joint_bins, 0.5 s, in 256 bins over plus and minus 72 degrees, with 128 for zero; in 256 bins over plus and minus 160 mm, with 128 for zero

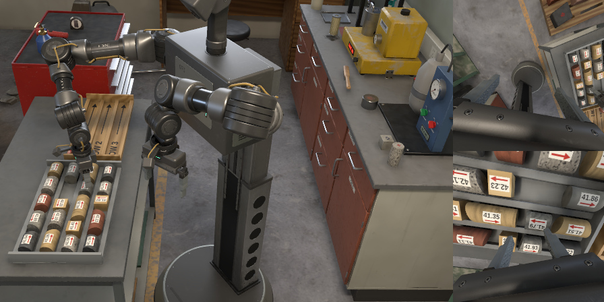R joints 87 33 -120 111 -61 -14 -3, 438 -247 925, 0 0 -100, -21 -98 0, 59. L joints 133 39 -111 135 -71 28 -155, 385 247 1241, 0 0 -100, 34 -94 0, 110. Torso joints 877. Base. Camera 880 1124 2128, -50 -62 -61, -80 59 5

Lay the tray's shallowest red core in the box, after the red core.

131 102 126 114 131 137 75 137 128 128 128 128 128 128 128 255 127 128 128 128
